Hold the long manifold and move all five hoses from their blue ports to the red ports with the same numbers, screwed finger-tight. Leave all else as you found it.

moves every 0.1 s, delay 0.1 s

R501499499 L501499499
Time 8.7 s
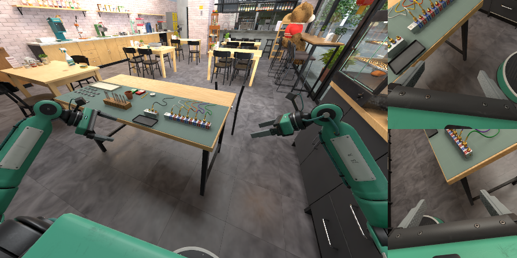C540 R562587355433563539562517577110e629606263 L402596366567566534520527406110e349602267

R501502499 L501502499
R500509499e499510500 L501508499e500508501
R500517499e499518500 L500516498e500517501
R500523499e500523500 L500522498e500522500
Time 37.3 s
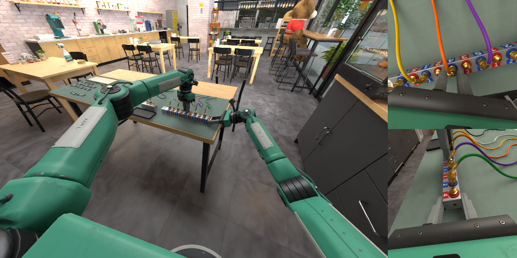C540 R528615404414537536538500592035e592613295 L494611419499600499550499413018e438554345

L501499498500468500500
L501499498500448500500
L500499499500444500500
L500499499501444500500
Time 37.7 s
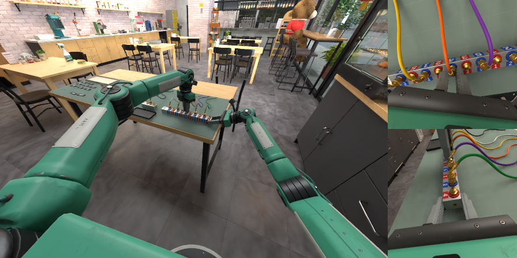C540 R528615404414537536538500592035e592613295 L494611419499600498583500444015e438554345

L500499499501444500500
L500499499500444501500
L500499499500451501510
L500499499501491500503
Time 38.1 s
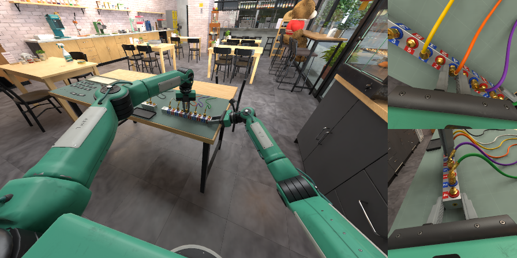C540 R528615405414537536538500592035e592613295 L494611419499600498597501522015e439554345

L500499498500533500500
L500498498500552500500
L501498498500555500500
L500499498500555500500
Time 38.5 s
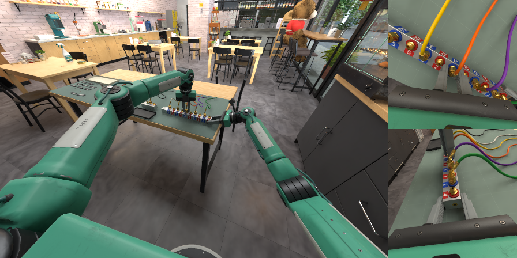C540 R528615404414537536538500592035e592613295 L494611419499600498597500477018e438555345

L500499498500556500500
L500499499500556499500
L500499499500548499482
L500499499500510500500e506499500
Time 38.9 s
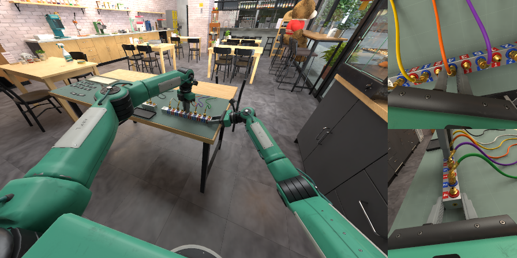C540 R528615404414537536538500592035e592613295 L494611419500600498550499413016e438555345

L500498498500468501500
L500498498500448500500
L500498498500444500500
L500498498500444501500
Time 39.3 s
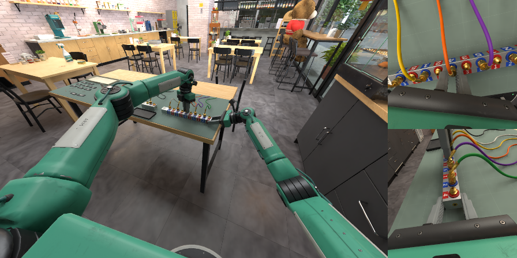C540 R528615404414537536538500592035e592613295 L494612419500600498582499443015e438555345

L500499498500444501500
L500499498501444501500
L500499498501452501510
L500499498500491501503
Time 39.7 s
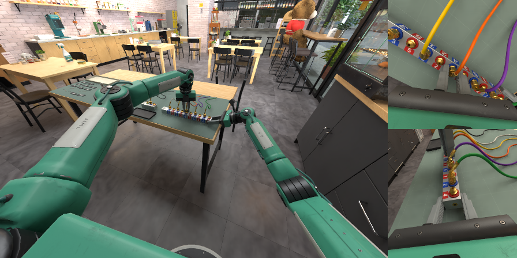C540 R528615404414537536538500592035e592613295 L494612419500600499597501523015e438554345

L500499498500533500500
L500498499500552500500
L500498499500556500500
L501499498499555500500
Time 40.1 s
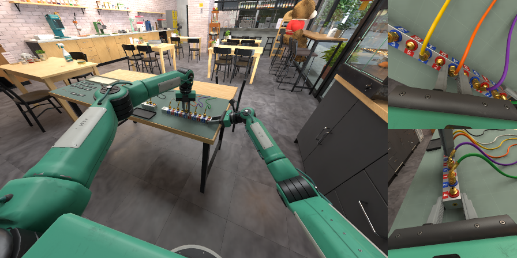C540 R528615404414537536538500592035e592613295 L494611419499600499597500477018e438555345

L500499498499555500500
L500499498500555499500
L500499499500548499482
L500498499500509500500
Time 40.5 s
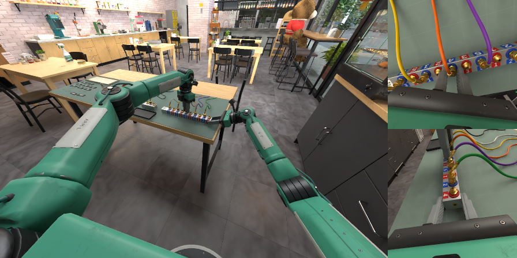C540 R528615404414537536538500592035e592613295 L494612419500600498550499413018e438556345

L501498498501467501500
L501498498501448501500
L500498498500445500500e506496500
L500498499501445500500
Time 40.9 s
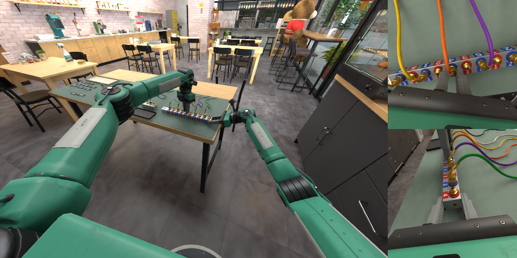C540 R528615404414537536538500592035e592613295 L494612419499600498583500444015e438554345

L500498499501444501500
L500498499500444501500
L500498499500452501510
L500498499501491500503
